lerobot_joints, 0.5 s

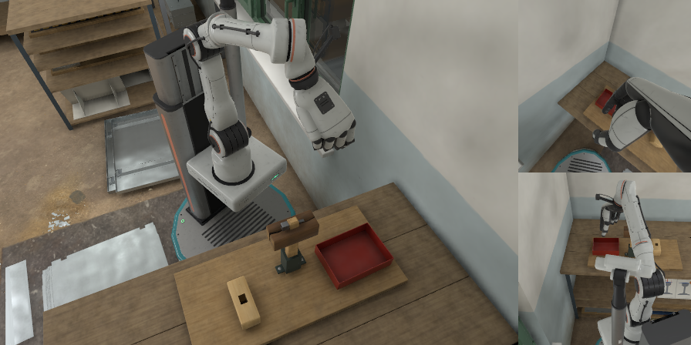R joints 9 -17 89 -18 102 -21, 453 49 363, -19 33 -92, 95 -17 -25, 27, tips 21 33 176, 21 100 178, 9 62 106, -14 57 94, -30 56 85. Torso joints 325. Camera 812 -535 1031, -47 42 -78, 71 70 -4
{"j1.pos": 8.7, "j2.pos": -16.9, "j3.pos": 88.6, "j4.pos": -17.9, "j5.pos": 101.9, "j6.pos": -21.1, "grip.pos": 20, "thumb_x.pos": 21.5, "thumb_y.pos": 32.9, "thumb_z.pos": 176.4, "index_x.pos": 21.5, "index_y.pos": 100.1, "index_z.pos": 177.8, "middle_x.pos": 8.8, "middle_y.pos": 61.6, "middle_z.pos": 105.9, "ring_x.pos": -13.9, "ring_y.pos": 56.9, "ring_z.pos": 93.8, "little_x.pos": -30.2, "little_y.pos": 55.6, "little_z.pos": 84.6, "t1.pos": 324.8}

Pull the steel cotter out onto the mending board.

{"j1.pos": 33.1, "j2.pos": -12.7, "j3.pos": 90.6, "j4.pos": 2.7, "j5.pos": 97.1, "j6.pos": -34.9, "grip.pos": 20, "thumb_x.pos": 21.6, "thumb_y.pos": 32.8, "thumb_z.pos": 176.4, "index_x.pos": 21.2, "index_y.pos": 100.5, "index_z.pos": 177.8, "middle_x.pos": 9.1, "middle_y.pos": 61.6, "middle_z.pos": 105.8, "ring_x.pos": -14.4, "ring_y.pos": 56.9, "ring_z.pos": 93.9, "little_x.pos": -30.2, "little_y.pos": 55.6, "little_z.pos": 84.7, "t1.pos": 324.8}
